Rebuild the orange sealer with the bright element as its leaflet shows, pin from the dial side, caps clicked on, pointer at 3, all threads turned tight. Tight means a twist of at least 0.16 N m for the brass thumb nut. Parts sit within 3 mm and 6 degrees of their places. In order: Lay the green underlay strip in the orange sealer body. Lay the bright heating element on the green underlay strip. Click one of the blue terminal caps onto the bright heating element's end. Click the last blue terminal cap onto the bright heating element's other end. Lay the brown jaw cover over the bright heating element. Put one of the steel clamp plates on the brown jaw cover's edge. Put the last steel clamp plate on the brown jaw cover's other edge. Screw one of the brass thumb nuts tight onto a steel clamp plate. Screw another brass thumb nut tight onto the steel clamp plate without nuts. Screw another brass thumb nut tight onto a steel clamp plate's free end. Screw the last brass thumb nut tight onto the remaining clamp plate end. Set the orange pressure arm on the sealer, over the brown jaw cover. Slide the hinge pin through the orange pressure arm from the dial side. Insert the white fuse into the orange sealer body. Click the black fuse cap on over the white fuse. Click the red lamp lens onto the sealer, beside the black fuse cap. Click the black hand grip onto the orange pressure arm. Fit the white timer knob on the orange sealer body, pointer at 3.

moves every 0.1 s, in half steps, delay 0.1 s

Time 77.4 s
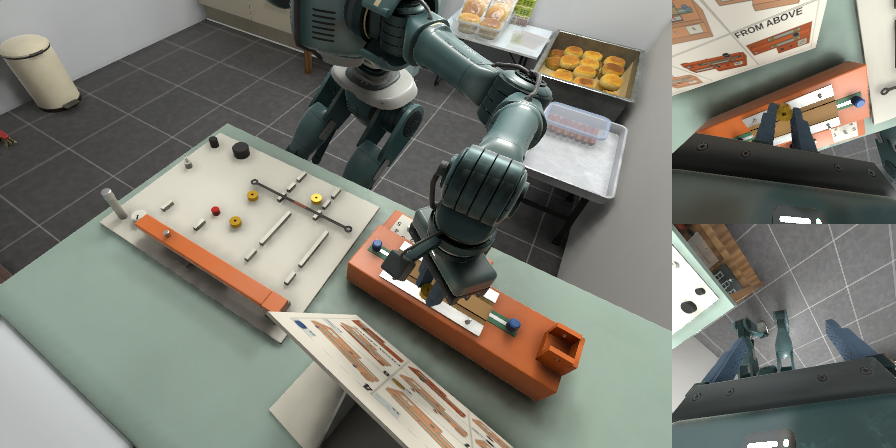C552 R408575480501600500437500578110e406532553 L537612309499600500465500594020e572576372

L575518472500448500500
L551522481498464499500
L527522491499482497500
L509514497
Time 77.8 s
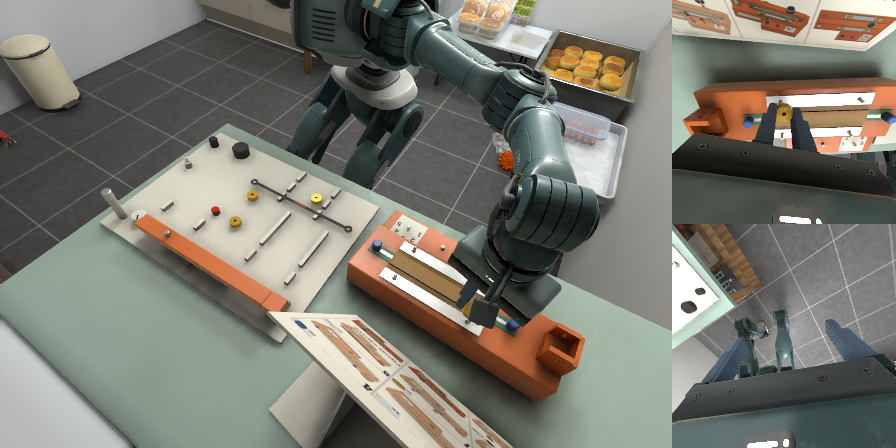C552 R408575479501600500437500578110e406532553 L550616303499600500437500577020e574576373

hold
L500500500
hold
L500500500499500502500
L499502497
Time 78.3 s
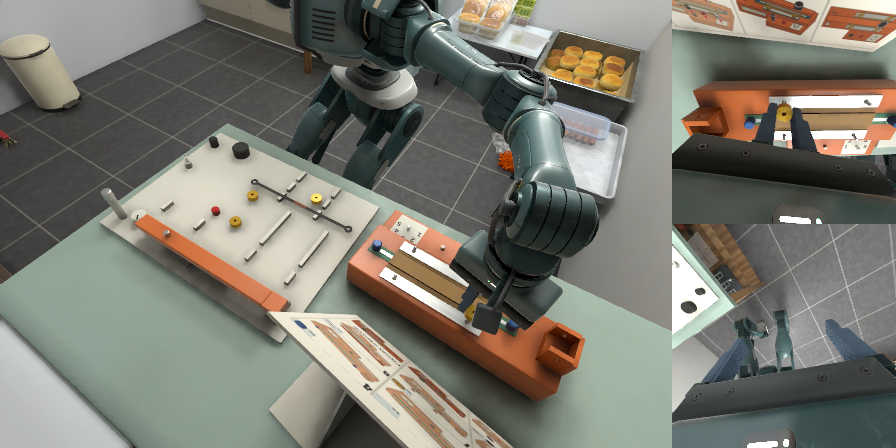C552 R408575480501600500437500578110e406532553 L551617303500600500436500577020e574577374

L499504497496498502500
L498508496
L500510500
L498510499
